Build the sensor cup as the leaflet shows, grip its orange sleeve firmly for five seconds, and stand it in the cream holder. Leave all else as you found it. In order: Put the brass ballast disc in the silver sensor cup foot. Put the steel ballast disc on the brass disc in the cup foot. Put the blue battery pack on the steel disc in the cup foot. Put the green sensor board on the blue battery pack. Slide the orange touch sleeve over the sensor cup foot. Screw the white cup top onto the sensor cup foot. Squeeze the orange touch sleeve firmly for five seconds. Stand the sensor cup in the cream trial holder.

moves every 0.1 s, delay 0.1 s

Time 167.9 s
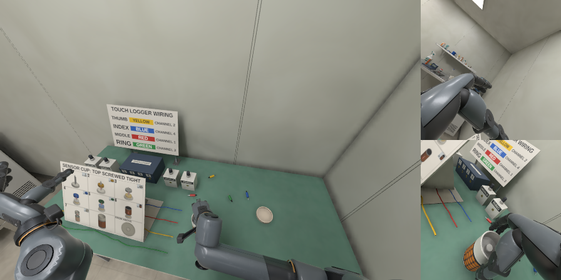C540 R489671319492600504484495599089t517494623i528599624m506599625r487540566e580623254 L392579309475504597590538521096t517513622i529394623m506393625r482393621e435617187

R508502498503514511500t500500501
R507503498503514512500
R506504498503513513500
R505504497503512513500
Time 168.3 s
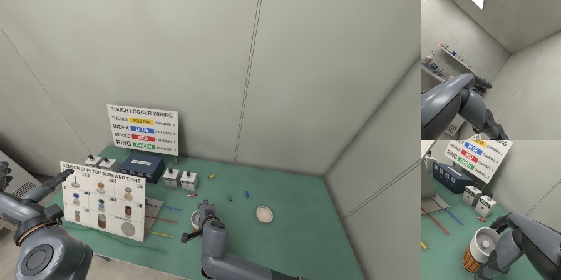C540 R492671318478597510504491599090t517493624i528599624m506600625r487540566e581624244 L392579309475504597590538521096t517513622i529394623m506393625r482393621e435617187

R504504497502511514500e504499482
R502504497502510515500
R501505498502509515500
R499507498502509516500
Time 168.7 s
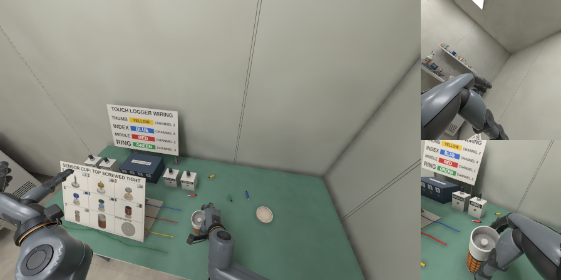C540 R493673317459590518523491597089t517494624i528599624m506600625r487540566e582623236 L392578309475504597590538521096t517513622i529394623m506393625r482393621e435617187

R497510499501509516500
R496512501501508516500
R496513502501507515500
R496514501501505513500
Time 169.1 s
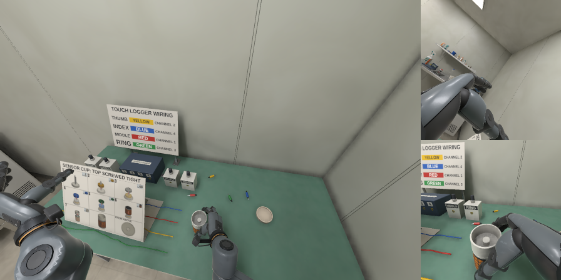C540 R491677318442577526537496593089t517494624i528599624m506600625r487540566e579624229 L392578309475504597590538521096t517513622i529394623m506393625r482393621e435617187

R498511501500503509500
R499505500
hold
hold
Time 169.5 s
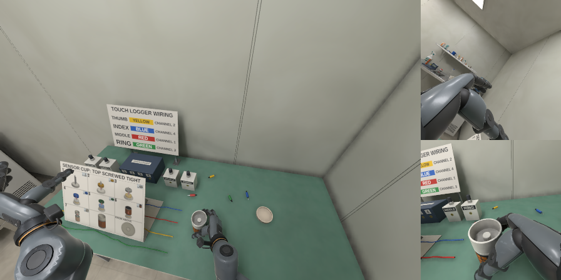C540 R490680318435571529540500591089t517494624i528599624m506600625r487540566e577624228 L392578309475504597590538521096t517513622i529394623m506393625r482393621e435617187

Rt500499500i500498500m500499500
Rt500504500i499494500m500495500
Rt500504500i499494500
Rt500502500i499494500m500495500
Ri499494500m500495500
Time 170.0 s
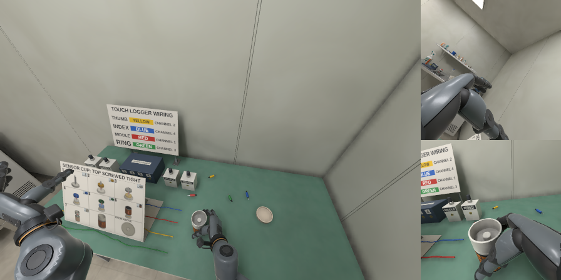C540 R490680318435571529540500591082t517496624i528594624m506596625r487540566e577624228 L392578309475504597590538521096t517513622i529394623m506393625r482393621e435617187

Ri499494500m500495500
Rt500496499i499494500m500495500
Rt500494498i499494500m500495500
Rt500495499i500499500m500495500
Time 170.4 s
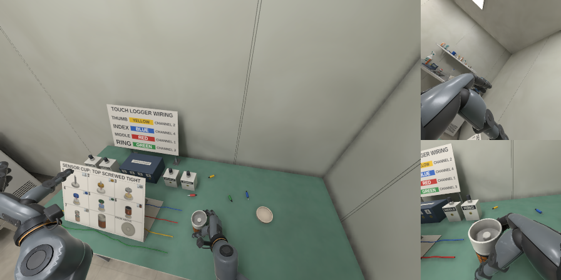C540 R490680318435571529540500591077t517495624i527587624m506590624r487540566e577624228 L392578309475504597590538521096t517513622i529394623m506393625r482393621e435617187

Rm500495500
Rm500495500
Rt500507502i500497501m500499500
Rt500517503i499492500m500494499r500501498
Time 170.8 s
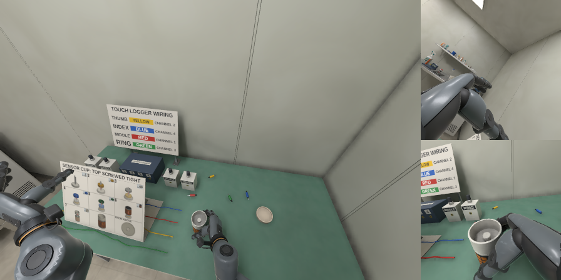C540 R490680318435571529540500591079t517491623i527587624m506586625r487540566e577624228 L392578309475504597590538521096t517513622i529394623m506393625r482393621e435617187

Rt501527503i499487499m500489498r500500497
Rt501530501i499485499m500486498r500500497
Ri499487499r500500497
Rt501522498i499485498m500487497r500500497
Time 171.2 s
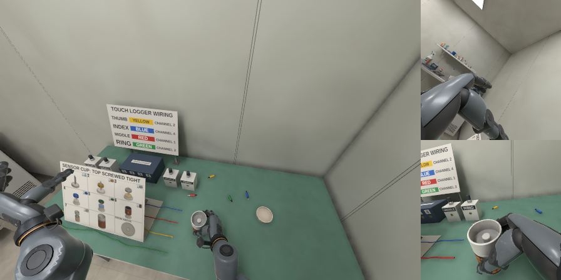C540 R490680318435571529540500591059t517507626i527583625m506583624r487540563e577624228 L392578309475504597590538521096t517513622i529394623m506393625r482393621e435617187

Ri499485498r500500497
Rr500500497
Rm500488498
Rr500501498
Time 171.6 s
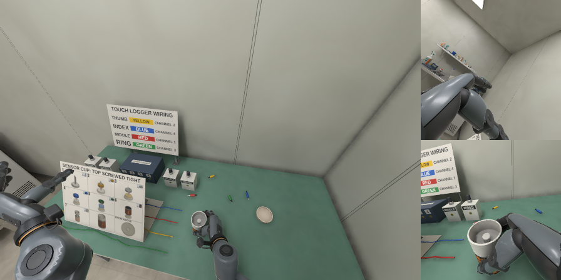C540 R490680318435571529540500591059t516506625i527582624m506582624r487540560e577624228 L392579309475504597590538521096t517513622i529394623m506393625r482393621e435617187

hold
hold
Rt503523499r500501498
hold
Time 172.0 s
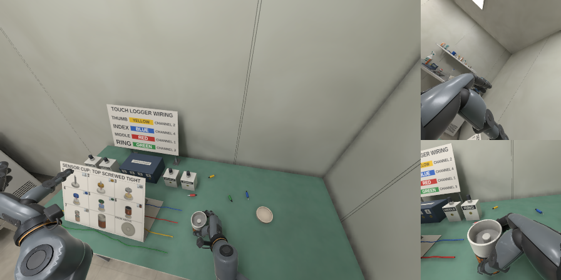C540 R490680318435571529540500591059t516506625i527581624m506582624r487541558e577624228 L392578309475504597590538521096t517513622i529394623m506393625r482393621e435617187

hold
hold
hold
hold
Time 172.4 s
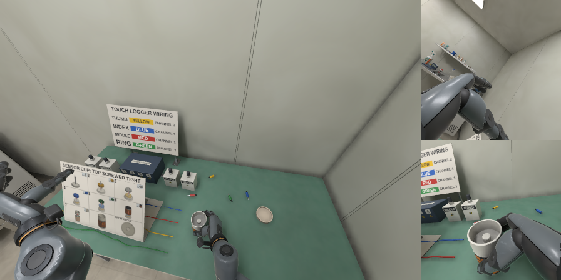C540 R490680318435571529540500592059t516506625i527581624m506582624r487542556e578624228 L392578309475504597590538521096t517513622i529394623m506393625r482393621e435617187

hold
hold
hold
hold
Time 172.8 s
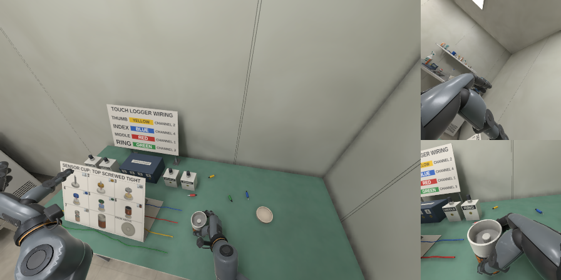C540 R490680318435571529540500592059t516506625i527581624m506582624r487542556e577624228 L392578309475504597590538521096t517513622i529394623m506393625r482393621e435617187

hold
hold
hold
hold
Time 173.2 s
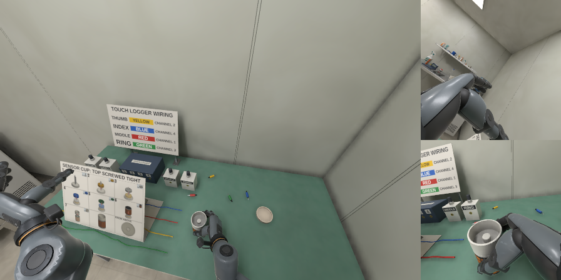C540 R490680318435571529540500592059t516506625i527581624m506582624r487542556e577624228 L392578309475504597590538521096t517513622i529394623m506393625r482393621e435617187

hold
hold
hold
hold
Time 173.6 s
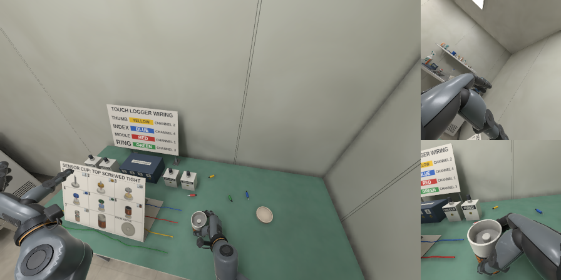C540 R490680318435571529540500592059t516506625i527581624m506582624r487542556e577624228 L392578309475504597590538521096t517513622i529394623m506393625r482393621e435617187

hold
hold
hold
hold
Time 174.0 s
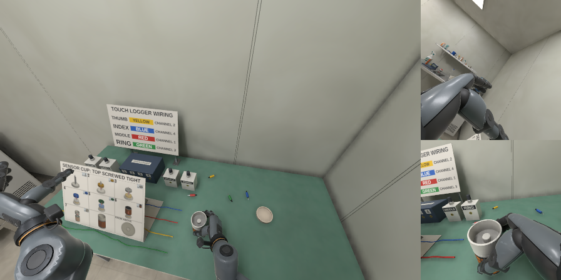C540 R490680318435571529540500592059t516506625i527581624m506582624r487542556e577624228 L392578309475504597590538521096t517513622i529394623m506393625r482393621e435617187

hold
hold
hold
hold
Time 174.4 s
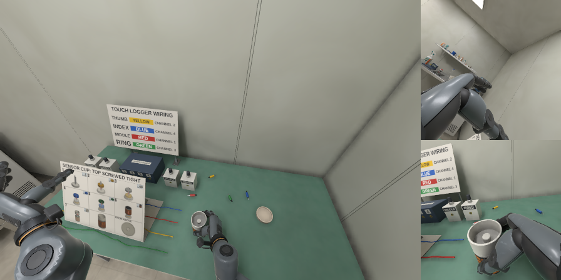C540 R490680318435571529540500592059t516506625i527581624m506582624r487542556e577624228 L392578309475504597590538521096t517513622i529394623m506393625r482393621e435617187

hold
hold
hold
Rt504523499r500501500
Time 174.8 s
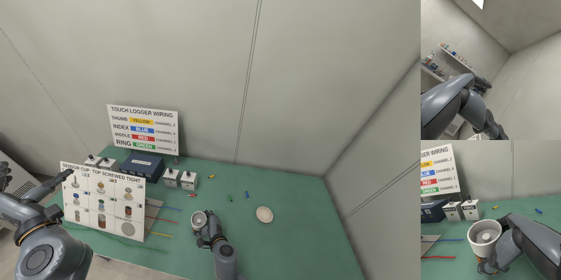C540 R490680318435571529540500592059t516506625i527581624m506582624r487542556e577624228 L392578309475504597590538521096t517513622i529394623m506393625r482393621e435617187

hold
hold
hold
hold
